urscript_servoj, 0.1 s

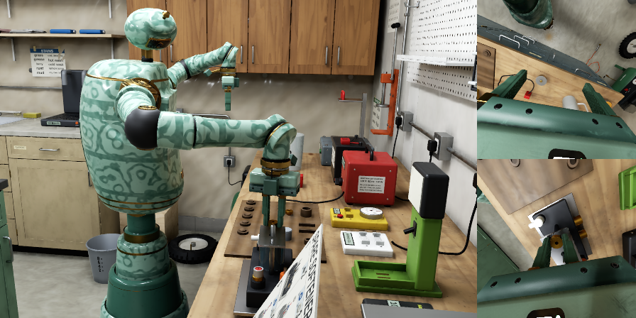R joints 74 81 -75 96 119 -104 158, 405 -499 143, 0 0 -100, 94 -35 0, 23. L joints 135 79 -107 130 157 -129 98, 309 341 310, 0 0 -100, 0 100 0, 110. Torso joints 413. Base. Camera 276 -1489 542, 4 97 -24, 100 -4 1
servoj([1.2935, 1.4091, -1.3089, 1.6795, 2.0741, -1.8161, 2.7626]) # right
rq_move(202) # right
servoj([2.3541, 1.3802, -1.8702, 2.2639, 2.7452, -2.2544, 1.7169]) # left
rq_move(0) # left
set_torso([0.413])
set_base([0.000, 0.000, 0.0000])

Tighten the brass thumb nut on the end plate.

servoj([1.2912, 1.4151, -1.3063, 1.6859, 2.0687, -1.8048, 2.7509]) # right
rq_move(167) # right
set_base([0.000, 0.000, -0.0001])
